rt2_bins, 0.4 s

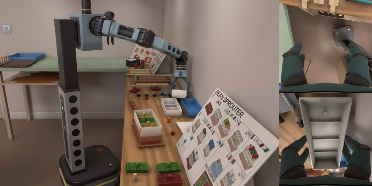R 499 -477 70, -15 -22 -96, 74 -67 4, 84, tips 19 -49 131, 19 51 131, -19 51 131, -19 -49 131. L 343 309 302, 0 0 -100, -34 -94 0, 112, tips 19 66 131, 19 -66 131, -19 -66 131, -19 66 131. Base. Camera -443 -1601 543, 47 82 -32, 87 -49 1

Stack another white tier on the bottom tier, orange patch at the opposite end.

0 122 131 159 158 107 126 97 128 128 128 128 128 128 128 128 128 128 128 128 128 128 128 128 128 128 0 128 128 128 128 128 128 128 128 128 128 128 128 128 128 128
